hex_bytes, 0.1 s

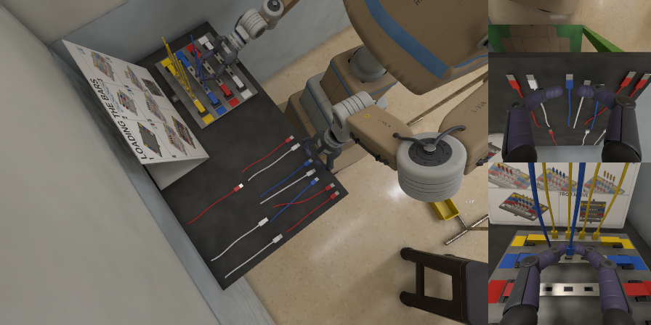R -144 794 509, -75 42 -51, -56 -1 83, 7, tips 0 -11 145, 0 13 146. L 225 833 222, -18 97 -14, 62 0 -78, 19, tips 0 18 130, 0 -18 131. Base. Camera 860, 0 97 25, 100 0 0

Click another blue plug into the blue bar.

800800800800800800FFF800800800800800800800800800800800800D92800800800800800800800800800
